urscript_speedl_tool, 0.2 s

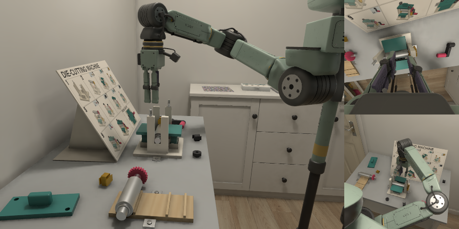R -58 166 781, 0 100 0, 27 0 96, 29. Base. Camera 1118, 0 28 96, 100 -2 0

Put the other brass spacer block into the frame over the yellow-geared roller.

speedl(in_tool([0.076, -0.199, 0.050, 0.00, -0.02, 1.13]), a=5)
rq_move(193)
set_base([0.000, 0.000, 0.00])
